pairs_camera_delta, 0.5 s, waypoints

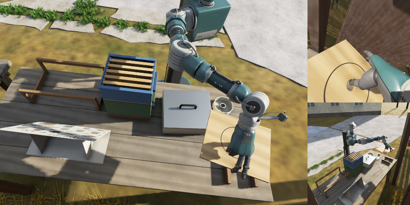R 318 187 724, -4 45 89, -15 88 -45, 96, tips 23 22 127, 27 144 96, 1 126 121, -10 40 66, -22 39 59. Base. Camera 1052, 5 -49 -87

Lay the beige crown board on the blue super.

position x=+0 y=+0 z=+0 rotation rx=-0.3 ry=-0.3 rz=+0.2 grip=-13 thumb thumb_x=-2 thumb_y=+23 thumb_z=-5 index index_x=+0 index_y=+1 index_z=-1 middle middle_x=+2 middle_y=-22 middle_z=+7 ring ring_x=+0 ring_y=+0 ring_z=-1 little little_x=+0 little_y=+0 little_z=+1 | base forward=-90 left=+44 turn_left=-16.0
